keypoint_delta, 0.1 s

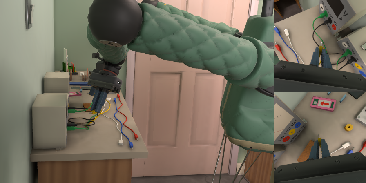R -169 395 1427, -43 87 25, 50 0 87, 9. L -125 375 1143, -27 86 -43, -84 1 54, 9. Camera 448, 1 26 97, 100 -5 0

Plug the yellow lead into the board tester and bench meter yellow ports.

R494498500498501487483501474 L495499521489501518468501521
